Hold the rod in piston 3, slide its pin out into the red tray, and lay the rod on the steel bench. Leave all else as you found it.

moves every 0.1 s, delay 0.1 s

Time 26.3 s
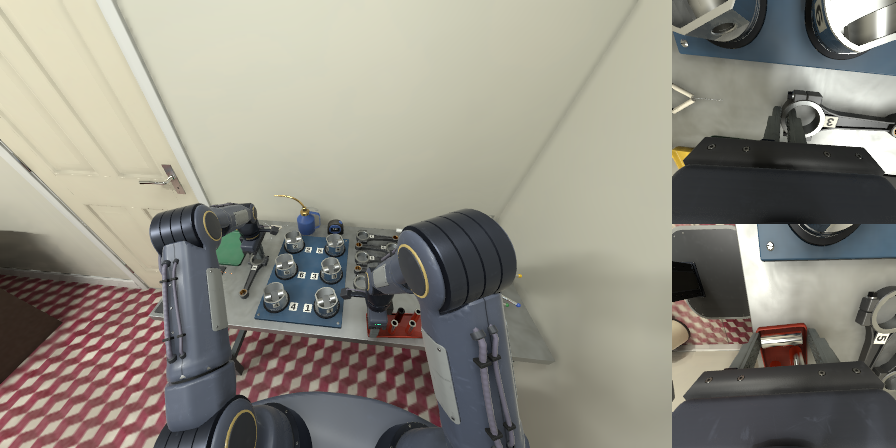C542 R529673334500600500504500600068e532547295 L426674401500600505489505401009e432573332

R501488499 L500504499498500500519
R501478499
R501471499
R502466497
R505463495
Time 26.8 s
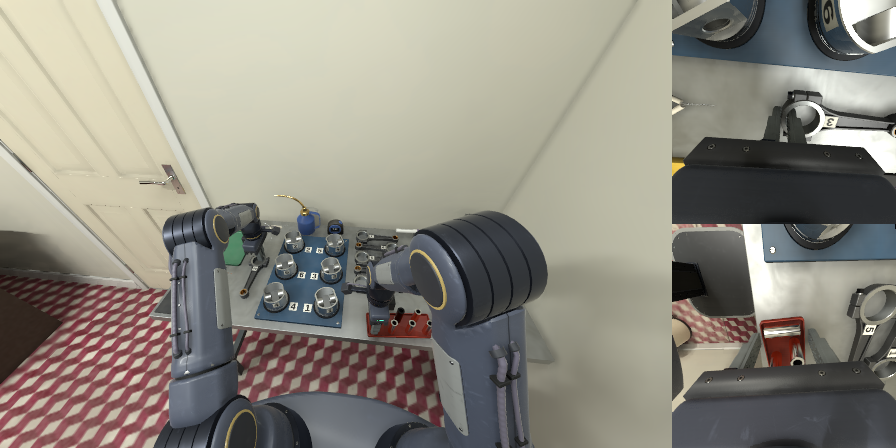C542 R529665334500600501504499600068e534543289 L426676401500600500489500401009e433576334

R511465491
R516467487
R515476487
R511483490
R506492494
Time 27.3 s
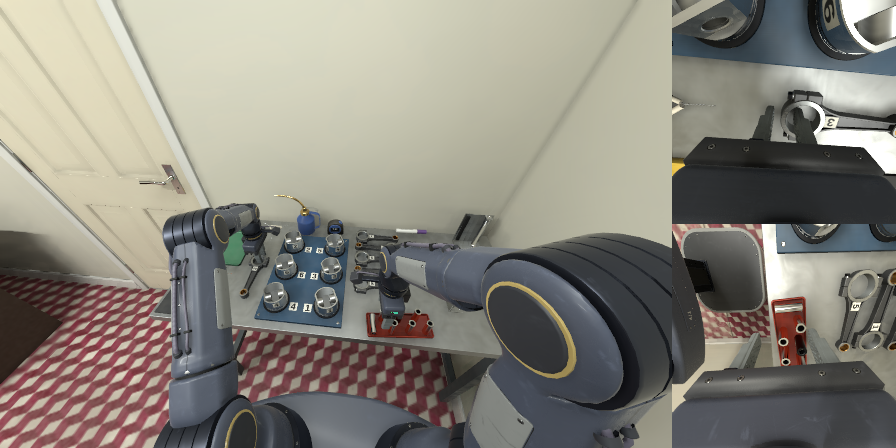C542 R534648330500600501504499600068e544535273 L426677401500600500489500401028e433577335

hold
hold
hold
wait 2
R500500500
hold
